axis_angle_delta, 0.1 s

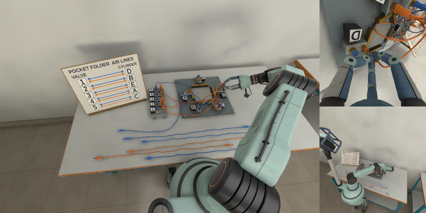R 535 -281 893, 24 76 -61, 16 58 79, 1, tips 0 -5 143, 10 2 145, -10 2 145. Base. Head -5 60. Camera 35 204 1551, 50 -4 -87, -9 -100 0

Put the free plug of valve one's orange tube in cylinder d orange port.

position: 0.4 0.3 -0.3; gripper: 0.2; thumb: 0.0 0.9 -0.5; index: -2.0 -0.8 -1.2; middle: 1.9 -0.7 -1.2
base: 0.0 0.0 0.0
